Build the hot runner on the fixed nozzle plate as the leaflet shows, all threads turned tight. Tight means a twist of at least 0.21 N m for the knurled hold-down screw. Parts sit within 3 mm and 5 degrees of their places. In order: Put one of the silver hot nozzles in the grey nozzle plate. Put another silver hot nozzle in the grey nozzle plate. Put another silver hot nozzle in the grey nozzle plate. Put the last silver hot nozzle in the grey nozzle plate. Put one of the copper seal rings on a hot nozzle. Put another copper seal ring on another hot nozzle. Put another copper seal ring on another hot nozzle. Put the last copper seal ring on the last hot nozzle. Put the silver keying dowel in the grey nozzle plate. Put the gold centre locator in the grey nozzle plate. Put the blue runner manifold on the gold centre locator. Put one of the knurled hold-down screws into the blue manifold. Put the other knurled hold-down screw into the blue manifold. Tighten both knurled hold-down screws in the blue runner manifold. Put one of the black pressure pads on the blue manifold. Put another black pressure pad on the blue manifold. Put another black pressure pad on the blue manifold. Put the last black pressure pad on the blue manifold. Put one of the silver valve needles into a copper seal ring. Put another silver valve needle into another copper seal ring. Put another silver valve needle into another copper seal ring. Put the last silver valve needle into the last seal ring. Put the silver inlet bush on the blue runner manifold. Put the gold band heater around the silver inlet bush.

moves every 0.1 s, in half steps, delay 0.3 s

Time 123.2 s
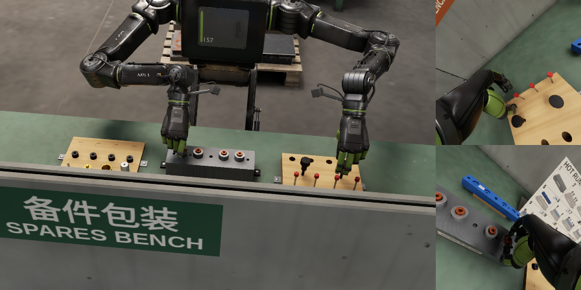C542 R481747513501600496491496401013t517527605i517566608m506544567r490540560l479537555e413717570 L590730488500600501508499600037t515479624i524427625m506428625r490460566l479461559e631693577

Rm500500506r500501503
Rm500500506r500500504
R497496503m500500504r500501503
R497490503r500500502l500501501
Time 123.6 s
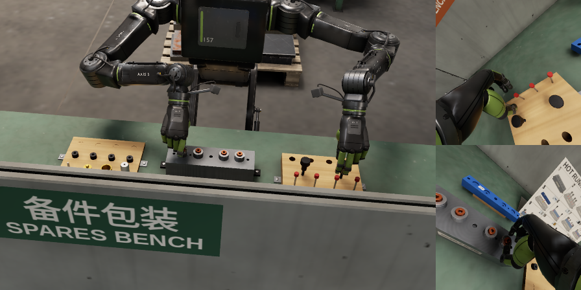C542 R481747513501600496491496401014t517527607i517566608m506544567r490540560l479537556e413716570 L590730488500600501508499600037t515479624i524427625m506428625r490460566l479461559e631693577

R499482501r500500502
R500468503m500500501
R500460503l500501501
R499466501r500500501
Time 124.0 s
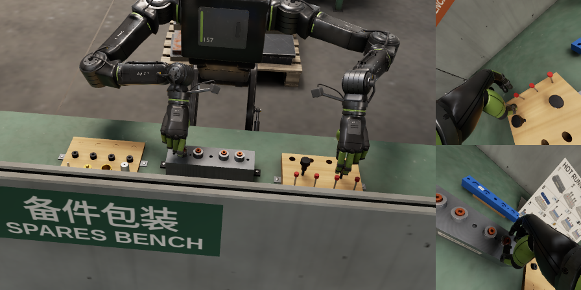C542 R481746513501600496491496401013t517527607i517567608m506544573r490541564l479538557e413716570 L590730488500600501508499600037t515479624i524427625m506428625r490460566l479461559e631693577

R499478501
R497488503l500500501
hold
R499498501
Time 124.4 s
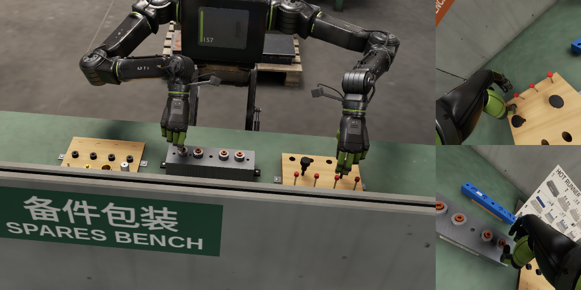C542 R481739513501600496491496401013t517527607i517567608m506543574r490540566l479539559e414713568 L590730488500600501508499600037t515479624i524427625m506428625r490460566l479461559e631693577

R499498501
hold
Rt501498504i499504506
Rt501488513i497515515
Rt500474517i498530516
Rt499467513i499533509
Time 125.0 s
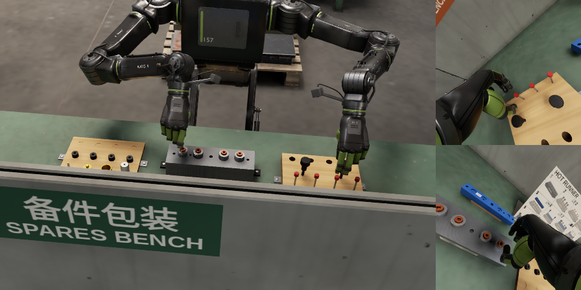C542 R481738513501600496491496401013t517527607i517567608m506543574r490540566l478539560e414712568 L590730488500600501508499600037t515479624i524427625m506428625r490460566l479461559e631693577

Rt499473505
Rt498486500i501510499
Rt498494498
hold
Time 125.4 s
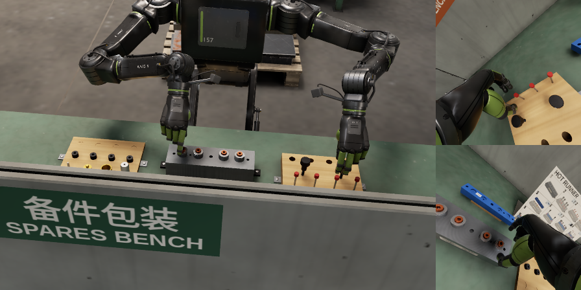C542 R481738513501600496491496401051t517504624i515596625m506543574r490540566l478539560e414712568 L590730488500600501508499600037t515479624i524427625m506428625r490460566l479461559e631693577

R497498503t499508500i499495501
R490498501t500516501i500488501
R482498500t500516501i500488501
R465498499t500514500
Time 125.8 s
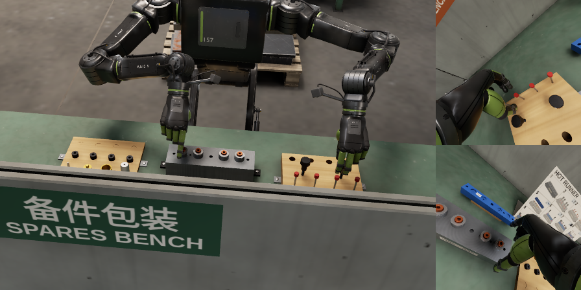C542 R481738513501600496491496401070t515489623i516604624m506543574r490540566l478539560e414712568 L590730488500600501508499600037t515479624i524427625m506428625r490460566l479461559e631693577

R449498497t500513500i500492499e462488526
R432498496t500512500i500490499e454488535
R421496495501500501500t500512500i500489499
R415498495t500510500i500488500
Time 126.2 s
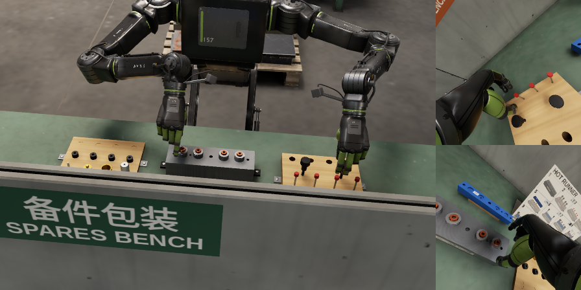C542 R477738512501600496491496401047t515506624i515591626m506543574r490540566l478539560e411712570 L590730488500600501508499600037t515479624i524427625m506428625r490460566l479461559e631693577

R414498493t500509500i500488500
R415498495501500499500t500508500i500489500
R417498493t500508500i500489500
R415498492t500499500i500499500
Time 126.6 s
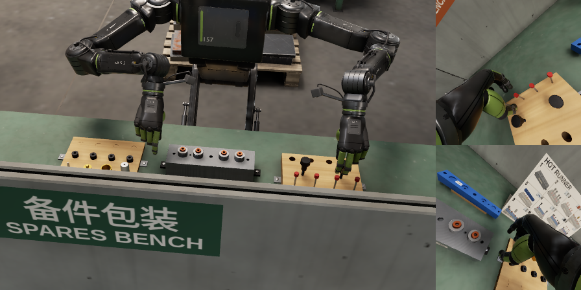C542 R460738511501600497491497400026t515520624i515579625m506543574r490540566l478539560e400710579 L589730488500600501508499600037t515479624i524427625m506428625r490460566l479461559e631693577

R414500493t500504499i500495499m500500498r500500498l501500498
R415498495501498501500t500503500i500496500m499500500r499500500l501500500
R415498495t500503500i500497500
R417498493t500503501i500498501m500500501r500500501l500500501
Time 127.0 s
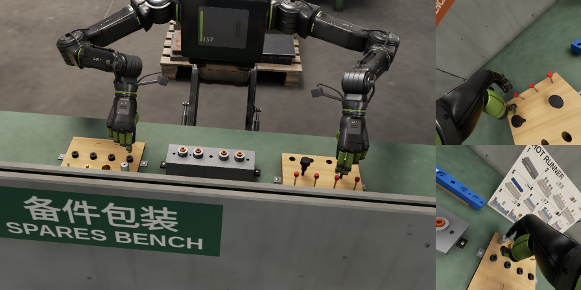C542 R444738509501600497491498400012t515528624i515567625m506543574r490540566l478539560e392709589 L589730488500600501508499600037t515479624i524427625m506428625r490460566l479461559e631693577

R417498493t500502500i500498500e483484529
R417498493t500506498i500494498m500500498r500500498l500501498
R417498493500500500500t500502499i500498499m500501500r500500499l500501500
R420500494t500499500i500500501m500500501r500500501
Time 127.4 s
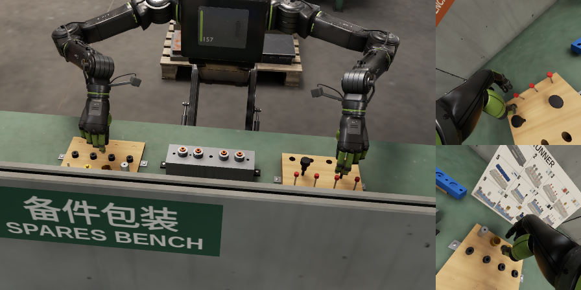C542 R423738507500600498492498400009t515530624i516564625m506543574r490540566l479539560e387707597 L589730488500600501508499600037t515479624i524427625m506428625r490460566l479461559e631693577

R425506494501500501500r500500501l500500501
R448522498t500498501
R473536500
R490540501
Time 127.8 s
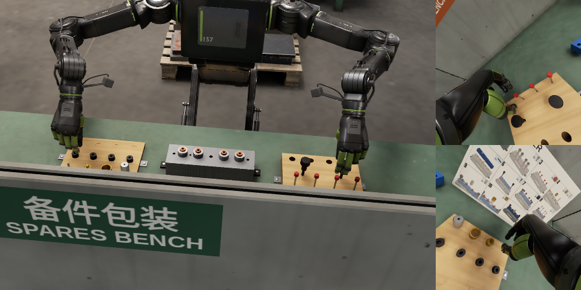C542 R405738505501600499492499400004t515534623i516561625m506544574r490540565l479540559e384705602 L589730488500600500508499600037t515479624i524427625m506428625r490460566l479461559e631693577

R499534501
R503524503
R503514503
hold
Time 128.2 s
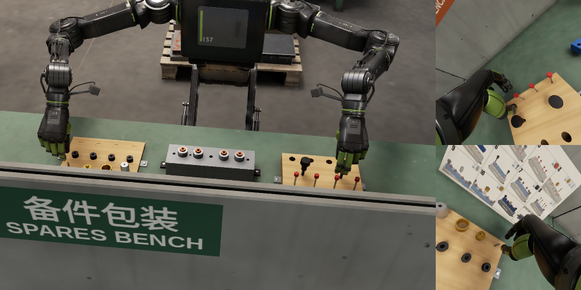C542 R397745505500600500492500400006t515532624i516562626m506543575r490540566l478540559e384706603 L589730488500600501508499600037t515479624i524427625m506428625r490460566l479461559e631693577

hold
hold
hold
hold
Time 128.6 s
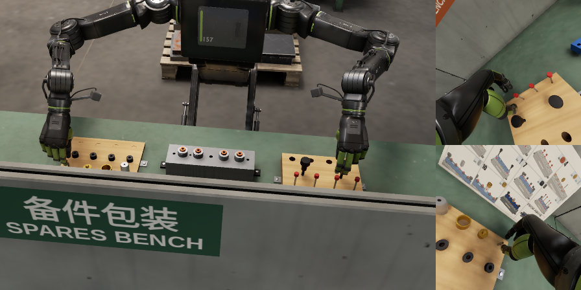C542 R398749505500600499492499400006t515532624i516562626m506543575r490540566l478540559e384707604 L589730488500600501508499600037t515479624i524427625m506428625r490460566l479461559e631693577

R503498500
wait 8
R500506503
R500516503
R500520503
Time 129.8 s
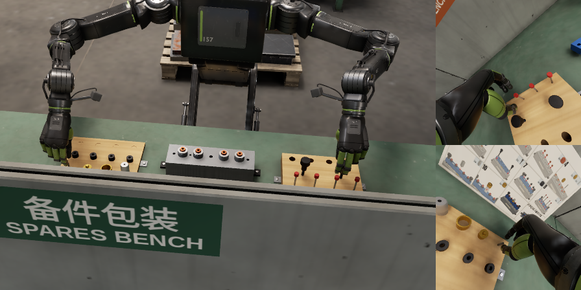C542 R398749504500600499492499400006t515532624i516562626m506543575r490540566l478540559e384707604 L589730488500600501508499600037t515479624i524427625m506428625r490460566l479461559e631693577

R501518501
R501510501
hold
hold
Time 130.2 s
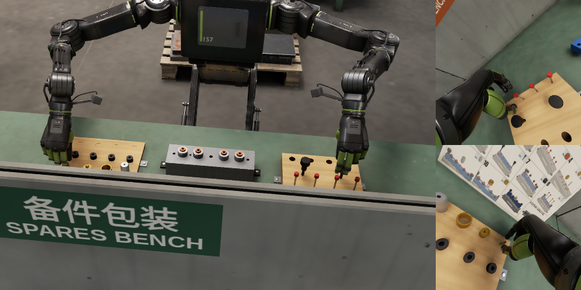C542 R398753505500600499492499400006t515532624i516562626m506543575r490540566l478540559e384708604 L589730488500600501508499600037t515479624i524427625m506428625r490460566l479461559e631693577

Rt500505500i500493500
hold
Rt500505500i501492499
Rt500505500i501493499
Rt500503500i501496499
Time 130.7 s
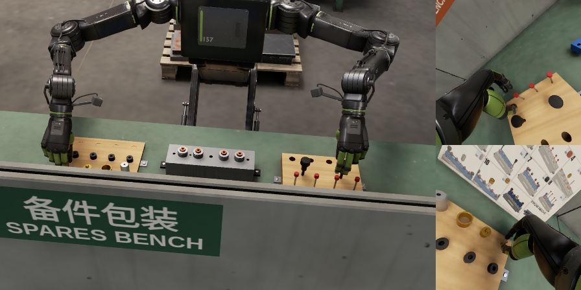C542 R398754505500600499492499400003t515534624i516559626m506543575r490540566l478540559e384709604 L589730488500600501508499600037t515479624i524427625m506428625r490460566l479461559e631693577

Rt500504498i501495498m500500499
Rt501508497i502490496m500500497r500500497l501500498
Rt501510496i501493497
Rt502512496i501496498m500500497r500500497l501500497
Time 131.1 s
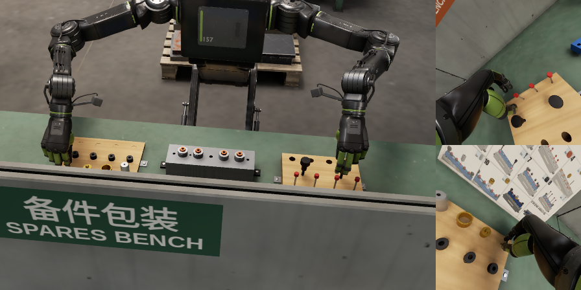C542 R398754505500600499492499400000t515536625i516554626m506543575r490540566l478540559e384709604 L589730488500600501508499600037t515479624i524427625m506428625r490460566l479461559e631693577

Rt502510497m500500497r500500498l502499499
Rt501508498i500497499
Rl501499499
Rl501499500
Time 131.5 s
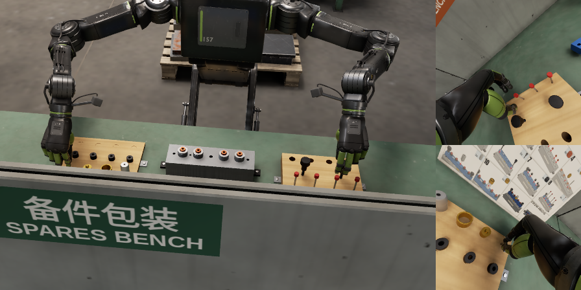C542 R398754505500600499492499400000t515535625i517550625m506543571r490540563l479540557e384709604 L589730488500600501508499600037t515479624i524427625m506428625r490460566l479461559e631693577

R500498503
hold
hold
hold
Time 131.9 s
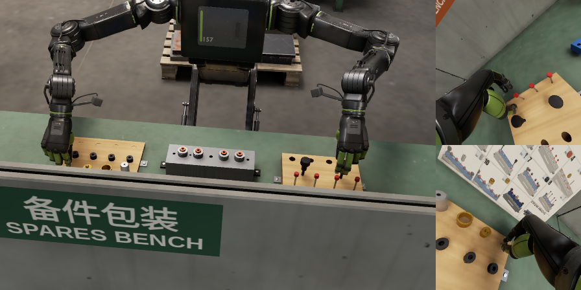C542 R398754505500600499492499400000t515534625i517550625m506543569r490540562l480538556e384709604 L589730488500600501508499600037t515479624i524427625m506428625r490460566l479461559e631693577

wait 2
R501484501
R501468501
R500446503
R501430501
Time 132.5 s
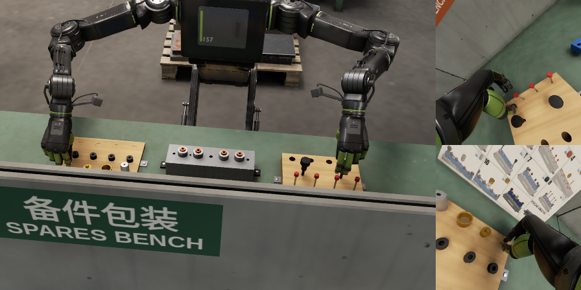C542 R398754505500600499492499400000t515534625i517551625m506543569r490540562l480538557e384709604 L589730488500600501508499600037t515479624i524427625m506428625r490460566l479461559e631693577

R508422501
R524424503e503476482
R555444505503500500500e507482475
R586468507506502500500e513492467
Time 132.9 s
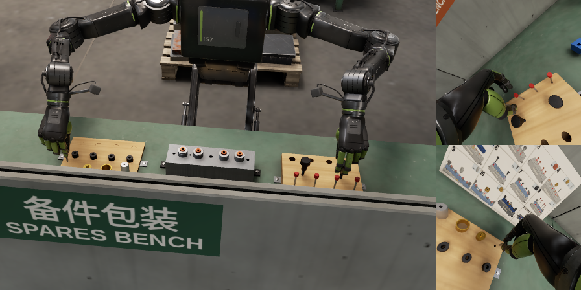C542 R398742505500600499492499400000t514534625i517551625m506543569r490540562l480538557e384706603 L589730488500600501508499600037t515479624i524427625m506428625r490460566l479461559e631693577

R604486506506500500500
R609494508506500500500
R610498510506500500500
R610498510506500500500
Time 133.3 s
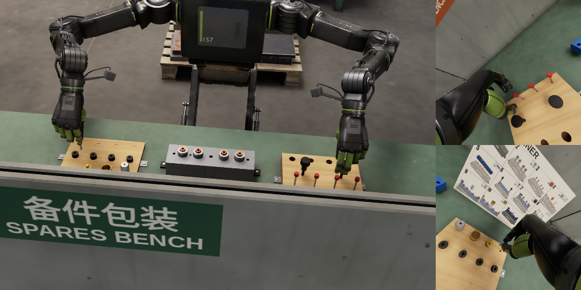C542 R412732506500600502491502400000t514534625i517551625m506543569r490540562l480538557e385703599 L589730488500600501508499600037t515479624i524427625m506428625r490460566l479461559e631693577

R611498508506500500500
R610498510506500500500
R610498510506500500500e550496439
R609498508506500500500
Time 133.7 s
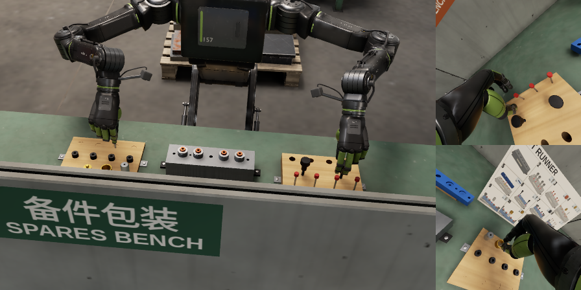C542 R436731507499600506491506401000t514535625i517551625m506543569r490540562l480538557e391704588 L589730488500600501508499600037t515479624i524427625m506428625r490460566l479461559e631693577

R610498510504498499500
R610496510504498499500
R609498508506500500500
R600502508506500500500
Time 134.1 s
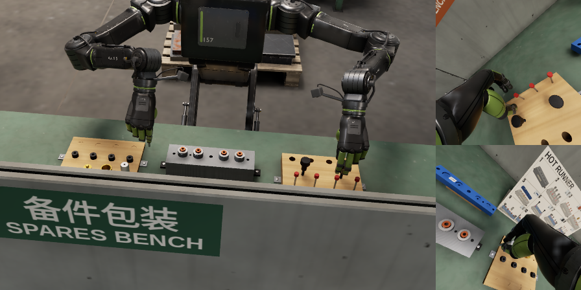C542 R461731509499600510491510401000t514535625i517551625m506543569r490540562l480538557e403704575 L589730488500600501508499600037t515479624i524427625m506428625r490460566l479461559e631693577

R575516506504500499500
R542532505
R515532505
R503520503
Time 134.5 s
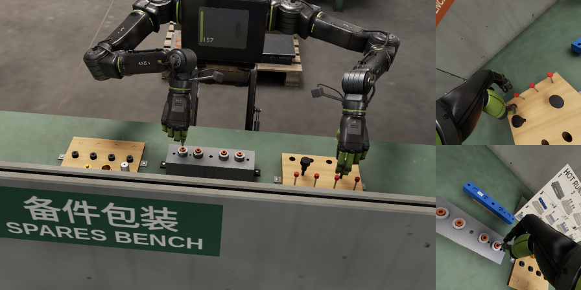C542 R484732511499599514492514401000t514535625i517551625m506543569r490540562l480538557e419704563 L590731488500600501508499600037t515479624i524427625m506428625r490460566l479461559e631693577

R499510501
hold
hold
hold
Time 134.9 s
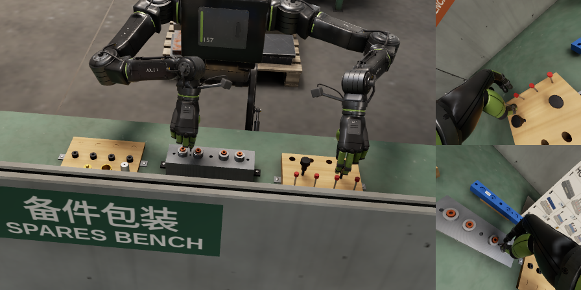C542 R487738511499599514492514401000t514535625i517551625m506543569r490540562l480538557e423708562 L589730488500600501508499600037t515479624i524427625m506428625r490460566l479461559e631693577

hold
hold
R497498503
R496498504
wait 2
